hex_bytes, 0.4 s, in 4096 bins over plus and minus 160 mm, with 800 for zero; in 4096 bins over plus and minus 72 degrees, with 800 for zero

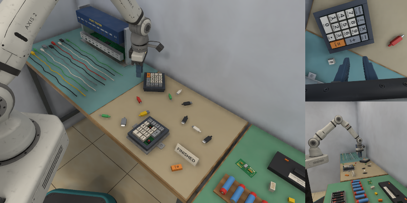R -36 587 799, -1 100 -1, -18 -1 -98, 28. Base. Camera 1479, 3 69 72, 100 -4 0

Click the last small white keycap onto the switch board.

70649F93D7F8803771BED800800800
